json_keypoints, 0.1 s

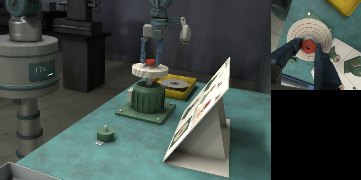R 702 169 218, 0 0 -100, 86 51 0, 43. Camera 1328 -778 489, -57 75 -33, 78 62 5
{"arm": {"points": [701.9, 169.3, 338.2, 674.7, 153.0, 218.3, 728.6, 185.4, 218.1]}}

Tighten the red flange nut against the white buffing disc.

{"arm": {"points": [702.3, 157.5, 338.7, 677.5, 157.8, 218.3, 730.7, 157.8, 219.1]}}
